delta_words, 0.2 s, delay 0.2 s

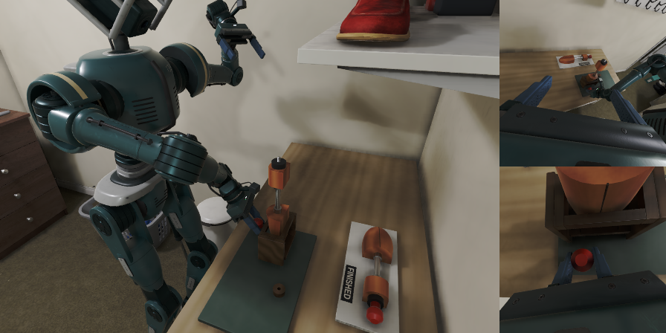R 12 638 705, 54 83 -13, -23 0 -97, 34. L -13 177 994, 47 56 -68, -78 -10 -62, 110. Base. Camera 686, -1 51 86, 100 3 0

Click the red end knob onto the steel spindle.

R left 22 up 81 away 5 tipaway 0 close 34 L right 0
